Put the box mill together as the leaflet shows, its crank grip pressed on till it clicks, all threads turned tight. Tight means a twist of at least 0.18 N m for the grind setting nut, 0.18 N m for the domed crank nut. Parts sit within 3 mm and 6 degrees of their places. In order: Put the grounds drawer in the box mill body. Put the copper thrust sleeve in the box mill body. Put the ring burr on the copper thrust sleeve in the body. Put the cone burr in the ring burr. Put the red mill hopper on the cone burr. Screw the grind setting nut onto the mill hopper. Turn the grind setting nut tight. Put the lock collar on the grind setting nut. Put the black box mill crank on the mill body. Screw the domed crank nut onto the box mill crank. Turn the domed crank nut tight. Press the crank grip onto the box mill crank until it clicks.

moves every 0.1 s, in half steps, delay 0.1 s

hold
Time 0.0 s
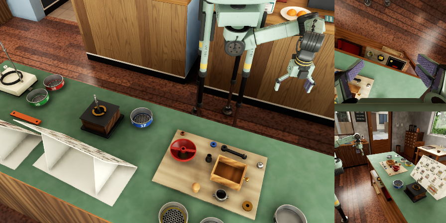C547 R627703470500600500600500497120e661668549

Re504510495
Re508526487
hold
hold
hold
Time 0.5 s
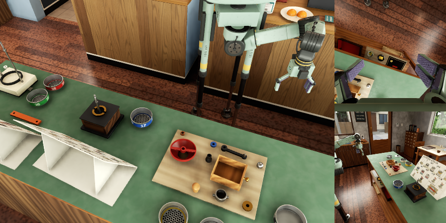C547 R627703470500600500600500497120e662672548

B502499499
B509496494
B520492485
B532486476
B542481469
B550477463
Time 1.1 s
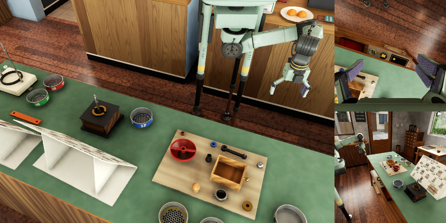C547 R617702461500600500600500493120e656672537

B556475459
B557474458
B557473457
B555474459
B551477462
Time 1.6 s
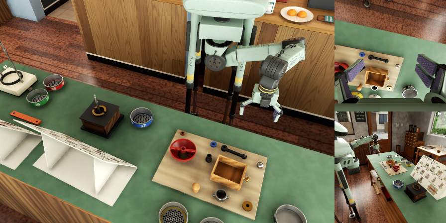C547 R572703427500600500597500477120e619672491

B543481468
B534485475
B522490483
B511496492
hold
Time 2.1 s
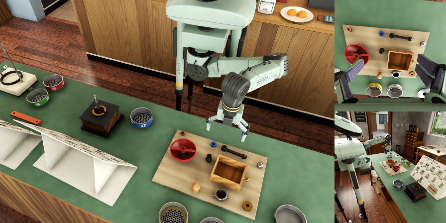C547 R544703410500600500595500468120e601672474

hold
hold
hold
hold
hold
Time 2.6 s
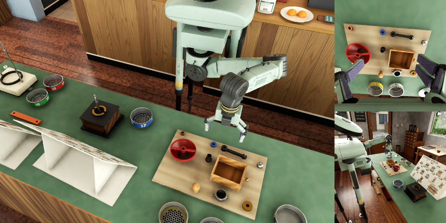C547 R544703410500600500594500467120e601672473

E504504
E523523
E550550
E571571
E572572
E551551
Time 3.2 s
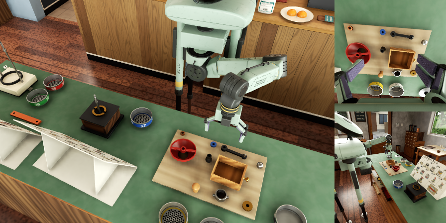C547 R544703410500600500594500467120e601672473

hold
hold
hold
hold
hold
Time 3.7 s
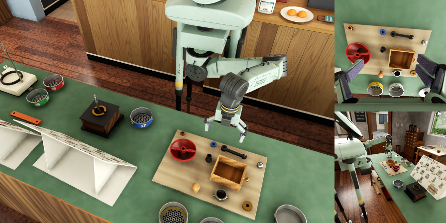C547 R544703410500600500594500467120e601672473

hold
R505506492500518500500
R513514483500540500500e502516492
R522524470500564500500e501510495
R527530463500584500500e500512493
R531532458500594500500e499510491
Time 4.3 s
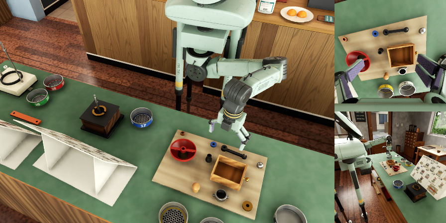C547 R548707404500600500571500430120e601675471

R532534455500600500500e498514489
R532534455497602499500e498508492
R530536456497600499500e499520487
R531536458497596499500e498520485
R528538462499586498500e497510490
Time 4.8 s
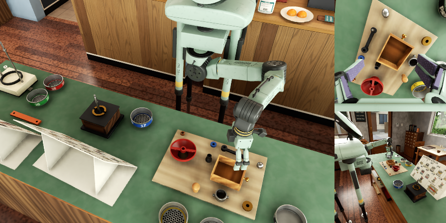C547 R556717393499600500486500401120e600679468

R522538470499560498500e499508494
R514536480497536499500e503518493
R507528489498516501500e504514500
R502518496500504500500e503508501
R502506499
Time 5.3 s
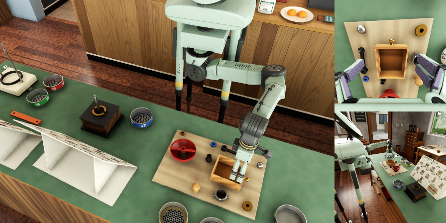C547 R560725388500600500456500410120e600682466

hold
hold
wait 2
R497522499
R495544496
R495560496
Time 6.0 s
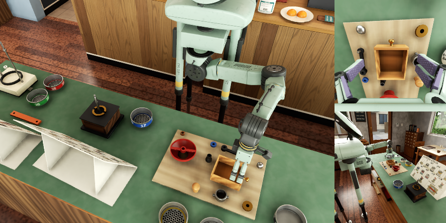C547 R559728388500600500457500410120e601685466

R497562499e508528502
R498548501
R502526499498500501468
R500512500
hold
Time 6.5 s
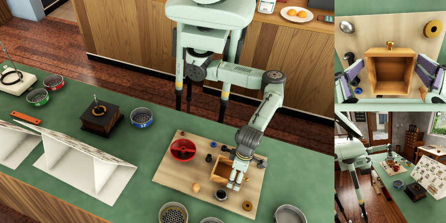C547 R559740387500600500456500410116e602690466

hold
hold
hold
hold
hold
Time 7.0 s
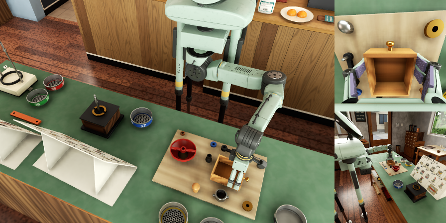C547 R559740387500600500456500410102e602690466

hold
hold
R500476500
R500450500
R497416502500502500500e487454498
R490398506501508497500e483444499
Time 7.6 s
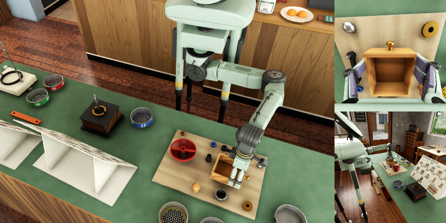C547 R559733387499600500456500410101e601685466

R464406526501532497500e486456499
R435436546500558500500e491474501
R415466560501576502500e495490499
R406488566503584501500e494482501
R403500568502588499500e491482496
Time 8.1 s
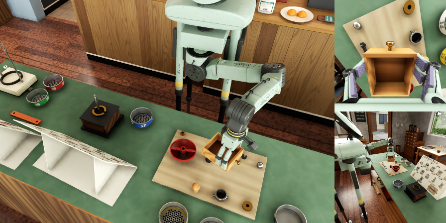C547 R546715396500600499426500433101e599679466

R402500570501590502500e486496485
R401500571501590502500e484510473
R401500569503588501500e474514460
R401502569503588501500e466512455
R401502569503590501500e460486464
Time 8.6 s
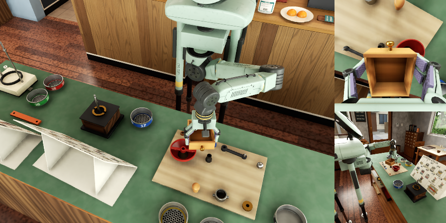C547 R518715416500600499402501517101e592678458

R403500568501588502500e455480464
R401498571501588502500e445494451
R401500571501588502500e434508441
R403502568501588502500e423512439
R403500572503588501500e415510439
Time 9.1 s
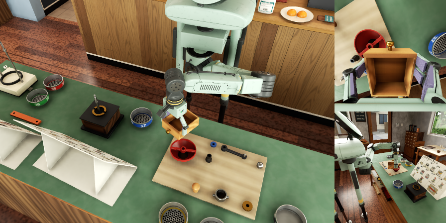C547 R492715435500600499446501584101e576676445

R407500574502588499500e409506445
R412500579500588500500e403508451
R417500580501586502500e383548442
R429498575501576502500e354612431
R455500550501548502500e378614452
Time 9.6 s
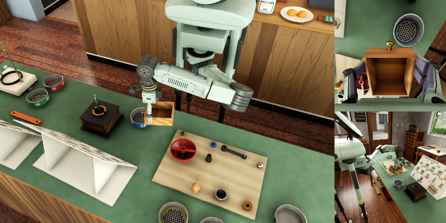C547 R468715456500600500524500597101e546688429

R481502523502520499500e438558482
hold
hold
hold
R496500505500484500500e516464507
